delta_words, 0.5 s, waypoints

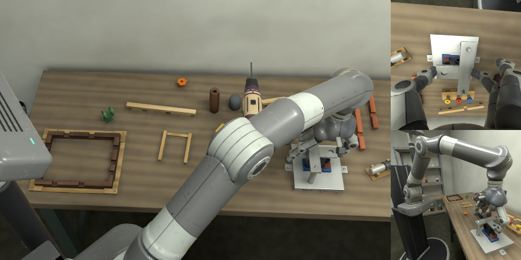R 355 1178 748, -4 100 -1, -100 -4 5, 74, tips 0 -54 176, 30 95 176, 0 44 178, -30 95 176. Base. Camera 1282, -1 82 57, 100 1 0

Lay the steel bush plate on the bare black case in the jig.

R left 1 down 3 away 1 tipaway 0 open 1t500498500i500500500m500502500r500500500 B500500500
